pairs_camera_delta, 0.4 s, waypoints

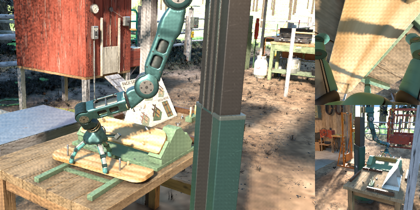R -256 240 1526, -4 97 25, -49 20 -85, 148, tips 0 -99 144, 85 49 143, -85 49 143. Base. Camera 641, 4 -97 -25

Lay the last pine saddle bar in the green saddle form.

position x=-2 y=+19 z=+4 rotation rx=+0.0 ry=+0.0 rz=+0.1 thumb thumb_x=+0 thumb_y=+0 thumb_z=+0 index index_x=+0 index_y=+0 index_z=+0 middle middle_x=+0 middle_y=+0 middle_z=+0 | base forward=+0 left=+0 turn_left=+0.0
